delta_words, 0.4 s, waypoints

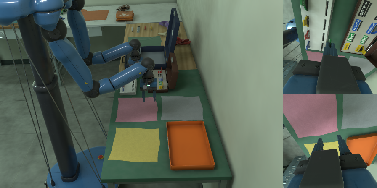R 1 928 1321, 0 100 1, 100 0 -1, 50. L -77 963 1660, 0 100 1, 100 0 -1, 4. Base. Camera 1070, -3 56 83, 100 5 0

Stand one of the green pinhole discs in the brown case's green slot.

R right 1 L right 161 away 15 open 1 B500500500
